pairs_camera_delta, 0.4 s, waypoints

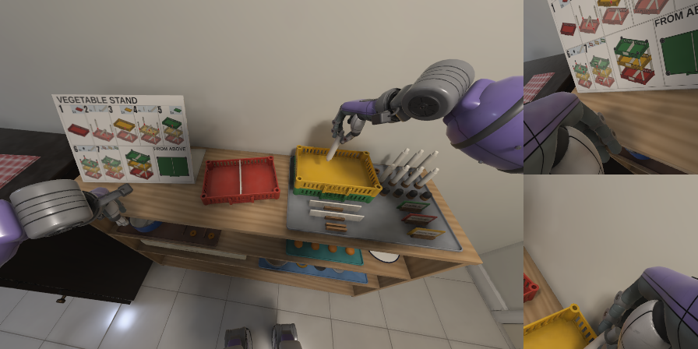R 223 -107 497, -4 54 84, -33 -80 50, 9, tips 15 35 124, 24 60 126, 6 57 125, -10 43 56. L -374 111 469, 0 65 76, 70 54 -46, 27, tips 15 -26 124, 24 -68 125, 6 -67 125, -10 -41 66. Base. Head -4 50. Camera 529, 0 -64 -76

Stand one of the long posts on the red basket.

R: position x=-127 y=+11 z=+0 rotation rx=+4.0 ry=-0.6 rz=+2.1 grip=-9 thumb thumb_x=+1 thumb_y=+16 thumb_z=-6 index index_x=-2 index_y=-9 index_z=-3 middle middle_x=+0 middle_y=-8 middle_z=-4 ring ring_x=+0 ring_y=+0 ring_z=+0 | L: position x=+0 y=+0 z=+0 grip=+1 thumb thumb_x=+0 thumb_y=+1 thumb_z=+0 index index_x=+0 index_y=+0 index_z=+0 middle middle_x=+0 middle_y=+0 middle_z=+0 ring ring_x=+0 ring_y=+1 ring_z=+0 | base forward=+0 left=+0 turn_left=+0.0 | head pan=+0.1 tilt=-0.1
